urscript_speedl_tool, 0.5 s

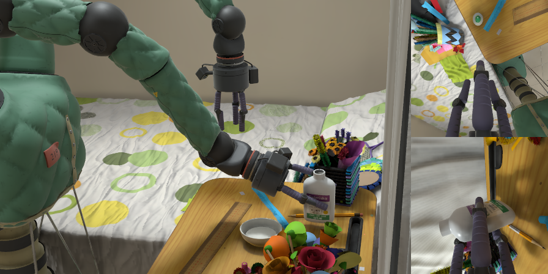R 208 627 1190, 88 38 -28, -46 83 -33, 46. L 35 559 1463, 0 100 0, -27 0 -96, 44. Camera 698, -2 37 93, 100 5 0

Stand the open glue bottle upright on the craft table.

speedl(in_tool([-0.008, 0.012, 0.014, 0.00, 0.00, 0.00]), a=5) # right
rq_move(163) # right
speedl(in_tool([0.000, 0.000, 0.000, 0.00, 0.00, 0.00]), a=5) # left
rq_move(145) # left
